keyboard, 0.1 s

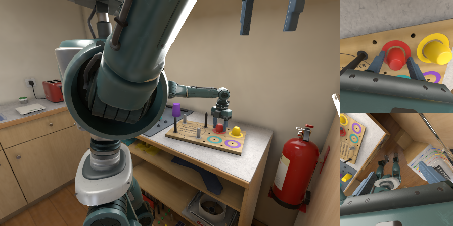R 202 -34 398, 0 100 0, 29 0 -96, 110. L 290 458 898, 0 100 0, 63 0 -77, 58. Base. Camera 1341, -1 37 93, 100 2 0

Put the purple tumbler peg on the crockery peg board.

L> r4
